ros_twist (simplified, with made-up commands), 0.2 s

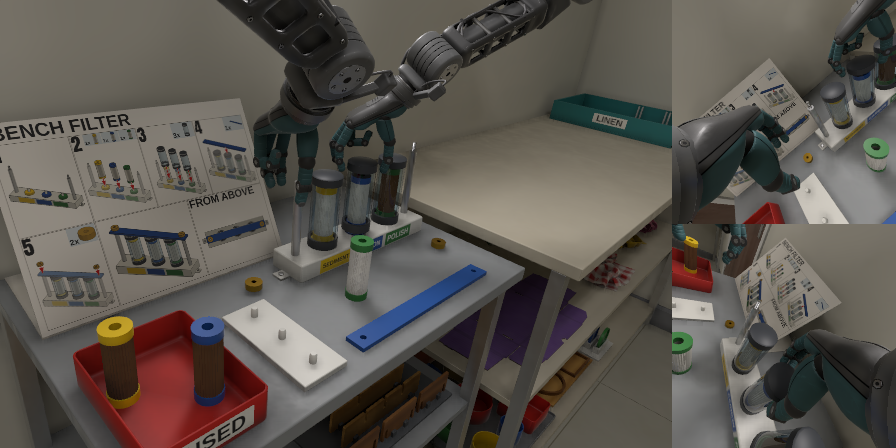R 260 -61 174, 1 -2 -100, 72 70 -1, 63, tips 15 7 124, 24 86 125, 7 86 125, -10 41 66. L 175 193 217, 0 -1 -100, -98 17 0, 54, tips 15 -12 125, 24 -81 126, 7 -82 125, -10 -41 66. Base. Camera -324 630 487, 61 -66 -44, -70 -70 9

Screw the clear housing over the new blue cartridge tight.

right_twist: {linear: {x: -0.001, y: 0.001, z: 0.004}, angular: {x: 0.01, y: -0.03, z: 1.52}}
right_gripper: {position: 0.052}
right_thumb: {thumb_x: 0.002, thumb_y: 0.032, thumb_z: 0.000}
right_index: {index_x: 0.000, index_y: -0.029, index_z: 0.000}
right_middle: {middle_x: 0.000, middle_y: -0.026, middle_z: 0.000}
right_ring: {ring_x: 0.000, ring_y: 0.000, ring_z: 0.000}
left_twist: {linear: {x: 0.000, y: 0.000, z: 0.000}, angular: {x: 0.00, y: 0.00, z: 0.00}}
left_gripper: {position: 0.054}
left_thumb: {thumb_x: 0.000, thumb_y: 0.000, thumb_z: 0.000}
left_index: {index_x: 0.000, index_y: 0.000, index_z: 0.000}
left_middle: {middle_x: 0.000, middle_y: 0.000, middle_z: 0.000}
left_ring: {ring_x: 0.000, ring_y: 0.000, ring_z: 0.000}
cmd_vel: {linear: {x: 0.000, y: 0.000}, angular: {z: 0.00}}
